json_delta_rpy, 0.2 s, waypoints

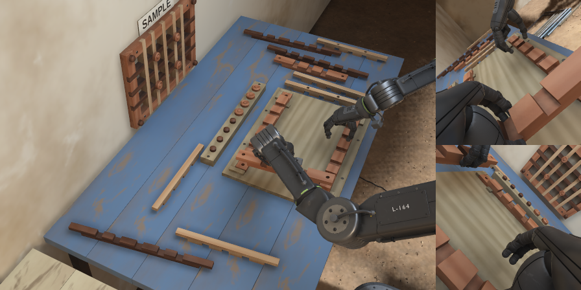R 420 -212 78, 0 0 -100, 99 13 0, 44, tips 13 11 105, 21 68 106, 5 68 106, -8 34 49, -18 33 45. L 520 -5 90, -8 1 -100, -2 100 1, 30, tips 13 -18 104, 20 -60 105, 5 -60 105, -9 -36 47, -18 -35 43. Base. Camera 292 913 1102, 30 -64 -71, -90 -44 1

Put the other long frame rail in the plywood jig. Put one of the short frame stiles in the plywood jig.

{"right": {"position": {"x": 41.6, "y": -27.1, "z": 7.0}, "rotation": {"roll": 0.1, "pitch": 0.0, "yaw": 18.5}, "grip": 0.57, "thumb": {"thumb_x": 0.1, "thumb_y": -0.3, "thumb_z": 0.0}, "index": {"index_x": -1.0, "index_y": 0.2, "index_z": 0.0}, "middle": {"middle_x": 0.0, "middle_y": 0.8, "middle_z": 0.0}, "ring": {"ring_x": 0.0, "ring_y": -0.6, "ring_z": 1.9}, "little": {"little_x": 0.0, "little_y": -1.0, "little_z": 3.0}}, "left": {"position": {"x": 5.9, "y": -8.0, "z": -28.9}, "rotation": {"roll": 0.2, "pitch": -0.6, "yaw": -1.5}, "grip": 0.19, "thumb": {"thumb_x": 0.7, "thumb_y": -11.3, "thumb_z": -2.7}, "index": {"index_x": -0.7, "index_y": 6.5, "index_z": -1.2}, "middle": {"middle_x": 0.2, "middle_y": 5.3, "middle_z": -1.0}, "ring": {"ring_x": -0.3, "ring_y": 0.6, "ring_z": -0.2}, "little": {"little_x": 0.3, "little_y": 0.0, "little_z": -0.1}}}
